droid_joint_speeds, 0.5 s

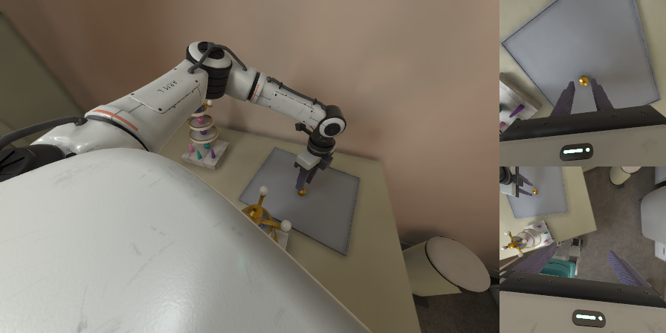R joints 157 38 -115 101 -37 102 -123, 325 -182 473, 0 0 -100, 0 -100 0, 128. L joints 94 29 -114 84 96 -69 137, 512 162 71, 0 0 -100, 99 -11 0, 41. Torso joints 357. Base. Head 45 49. Camera 125 55 563, 47 46 -75, 70 -71 0

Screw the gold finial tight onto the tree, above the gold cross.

[0.00, 0.00, 0.00, 0.01, 0.00, 0.00, 0.00, 0.00, -0.02, -0.04, 0.00, -0.04, 0.00, 0.00, 0.02, 0.68, 0.001, 0.000, 0.000, 0.000, 0.00, 0.00]
